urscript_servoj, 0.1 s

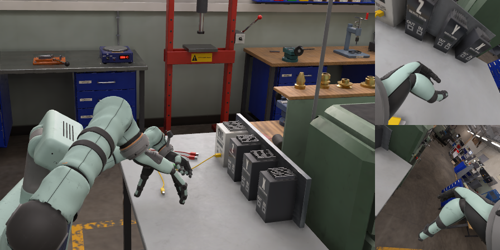R joints 153 60 -79 101 -112 120 -146, 400 -60 415, 0 0 -100, 100 0 0, 81, tips 13 -10 103, 18 89 104, 3 90 105. L joints -12 72 45 66 142 -93 66, 390 642 108, 41 -83 -37, -67 -55 50, 14, tips 12 -21 104, 13 -58 105, 6 -37 62. Torso joints 175. Base. Camera 538 -912 914, -9 93 -36, 99 11 4
servoj([2.6675, 1.0474, -1.3848, 1.7586, -1.9584, 2.0872, -2.5420]) # right
rq_move(0) # right
set_thumb([0.013, -0.010, 0.103]) # right
set_index([0.018, 0.089, 0.104]) # right
set_middle([0.003, 0.090, 0.105]) # right
servoj([-0.2026, 1.2609, 0.7936, 1.1551, 2.4860, -1.6179, 1.1520]) # left
rq_move(211) # left
set_thumb([0.012, -0.021, 0.104]) # left
set_index([0.013, -0.058, 0.105]) # left
set_middle([0.006, -0.037, 0.062]) # left
set_torso([0.175])
set_base([0.000, 0.000, 0.0000])

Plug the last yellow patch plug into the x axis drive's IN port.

servoj([-0.2037, 1.2248, 0.8899, 1.0618, 2.5148, -1.7849, 0.8763]) # left
rq_move(212) # left
set_middle([0.006, -0.037, 0.063]) # left
set_base([0.000, 0.000, -0.0001])
